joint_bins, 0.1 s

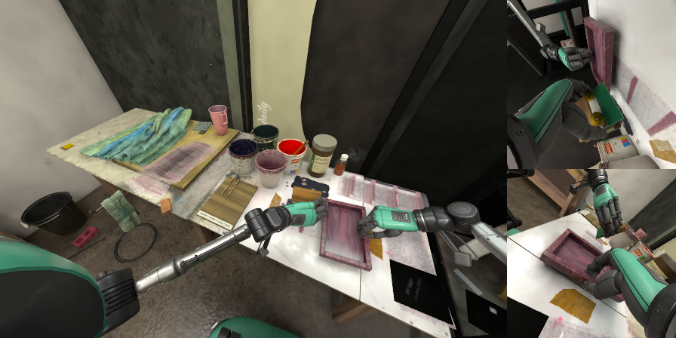R joints 40 47 -43 71 111 -70 -91, 491 -230 41, 2 26 -96, 6 96 26, 9, tips 15 35 124, 24 58 126, 7 59 125, -10 42 56, -22 42 51. L joints 18 25 -45 108 14 -28 -62, 508 -21 100, 89 -4 -44, 5 100 1, 83, tips 16 0 124, 21 -98 125, 4 -98 125, -13 -97 122, -27 -92 108. Torso joints 239. Base. Camera 141 25 595, 69 23 -69, 29 -96 -4

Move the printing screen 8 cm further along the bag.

126 128 129 125 129 128 125 0 128 128 128 128 128 128 128 128 128 128 128 128 128 128 128 128 128 128 128 128 128 128 181 128 128 128 128 128 128 128 128 128 128 128 128 128 128 128 128 128 128 128
